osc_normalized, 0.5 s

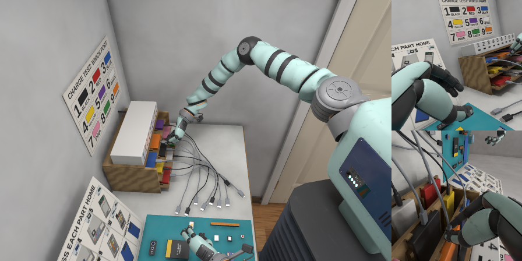R 489 -488 138, 72 -12 -68, 20 98 3, 1, tips 12 30 105, 13 49 106, 6 37 57. L 449 -99 142, 2 -72 -69, -78 42 -47, 26, tips 13 -20 104, 18 -58 105, 4 -58 105. Base. Camera 509 192 875, -14 -69 -71, -98 19 0

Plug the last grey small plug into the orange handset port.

[0.028, -0.001, 0.003, 0.000, 0.000, 0.000, 1.00, 0.000, 0.000, 0.000, 0.000, 0.000, 0.000, 0.000, 0.000, 0.000, 0.000, 0.000, 0.000, 0.000, 0.000, 0.000, 0.35, 0.000, 0.000, 0.000, 0.000, 0.000, 0.000, 0.000, 0.000, 0.000, 0.000, 0.000, 0.000]
